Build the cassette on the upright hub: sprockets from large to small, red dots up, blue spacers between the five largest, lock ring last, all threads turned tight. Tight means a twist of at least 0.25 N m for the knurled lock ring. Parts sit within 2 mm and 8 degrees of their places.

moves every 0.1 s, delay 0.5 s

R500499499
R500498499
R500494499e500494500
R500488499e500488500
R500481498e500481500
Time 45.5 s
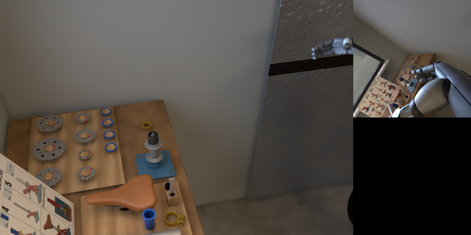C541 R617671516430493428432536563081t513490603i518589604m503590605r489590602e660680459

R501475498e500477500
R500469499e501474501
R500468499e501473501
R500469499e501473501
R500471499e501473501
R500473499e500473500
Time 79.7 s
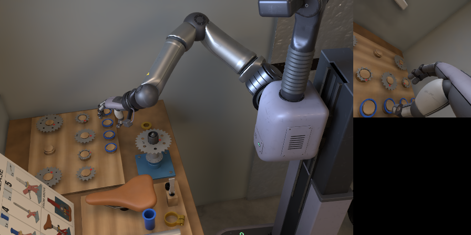C541 R446726498476596512415473545051t513508604i520573605m505572605r492534555e516665541

R499524500494500488500e495514500
R500517500496500493500e496510499
R501510499
R501505499
hold
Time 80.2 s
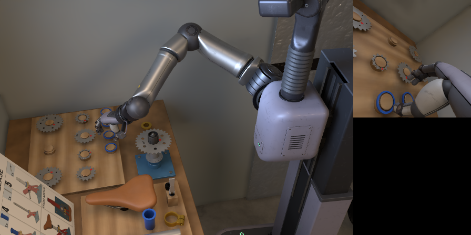C541 R443744499488599506412487545047t513510605i520570605m505570605r492534555e512673541

hold
hold
R502502498500500500500
R504506497
R504510497
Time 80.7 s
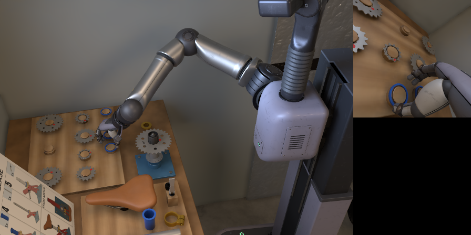C541 R443752499499600501411499545048t513509604i520570605m505570605r492534555e510677540

R503510498
R502507499
R501503499
hold
Rt500504500i500496500m500496500
Rt500505500i500495500m500495500
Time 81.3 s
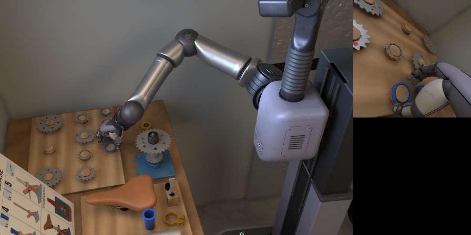C541 R443754498499600500411499545048t513509604i520570605m505570605r492534555e510678540

Ri500495500m500495500
Rt500504500i500495500m500495500
Ri500498500m500499500
Rt500503500m500499500r500500499
Rt500505500i500499500m500499500r500500498
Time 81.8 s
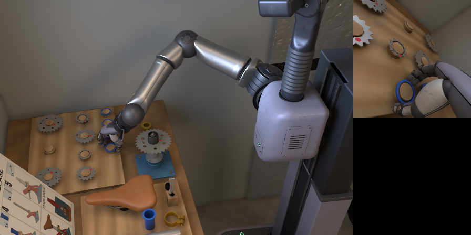C541 R443756498499600500411499545043t513512605i520567605m505567605r492534555e509679540

R501496499m500498500
R501492499i500498499r500500498
R501489499t500504499m500497499r500501498
R501487499
R501487499
R501487499
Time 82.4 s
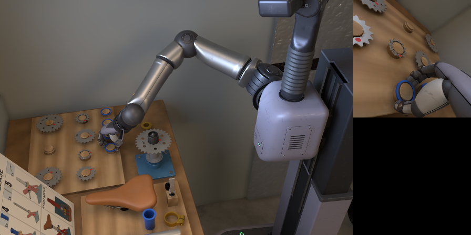C541 R443756498499600500411499545038t513514605i520564606m505565605r492534554e509679540

R501490499
hold
hold
hold
hold
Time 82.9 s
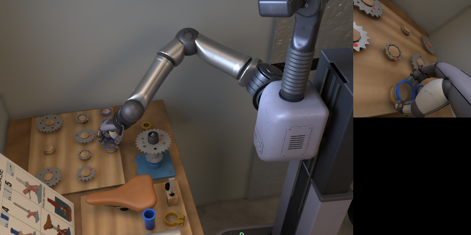C541 R443751498499600500411499545037t513514604i520564605m505564605r492535552e510677540

R506486496500497500500
R513471493501494499500e510488510
R519456491501492499500
R524450490502491499500
R527447488502490499500
R529448487502489499500
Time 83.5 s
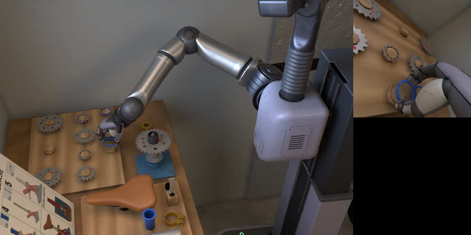C541 R444749498499600500411499545037t513514604i520564605m505564605r492535552e511676540

R533455485502489499500e519482512
R537463483501489499500e517486511
R541475482501490499500e514489509
R543484481501491499500e512490506
R545492480502492499500e509491503
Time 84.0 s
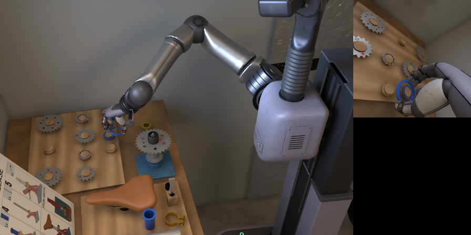C541 R452731495500600502406499534037t513514604i520564605m505564605r492535552e517668545

R543496481502493499500
R537502483501494499500
R529505487501495499500
R519509491
R511511495
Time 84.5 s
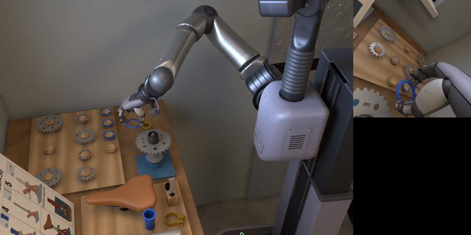C541 R468719488500600504402500520037t513514604i520564605m505564605r492535552e523662549

R505513497
R502512498
R501509498
hold
hold
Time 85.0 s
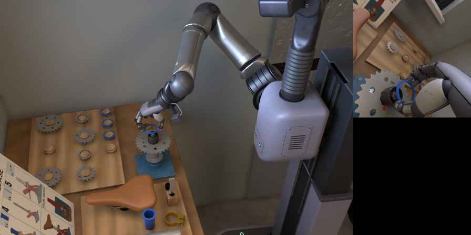C541 R481720483501600506401500512037t513514604i520564605m505564605r492535552e525659549

hold
hold
hold
R501500500499500500500
R501501500
